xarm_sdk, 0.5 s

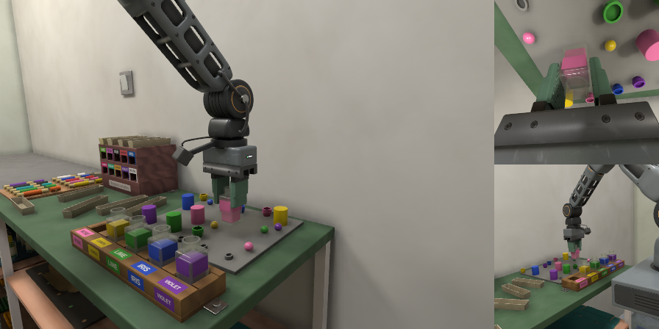R 539 -60 88, 0 0 -100, -1 100 0, 33. Base. Camera 143 -418 250, 77 61 -18, 62 -78 -1
arm.set_servo_cartesian([538.5, -59.5, 88.2, 179.9, 0.0, -179.6])
arm.set_gripper_position(299)
base.move(0.0, 0.0, 0.0)

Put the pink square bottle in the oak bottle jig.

arm.set_servo_cartesian([464.0, 29.4, 131.2, 179.9, -0.2, -179.4])
arm.set_gripper_position(9)
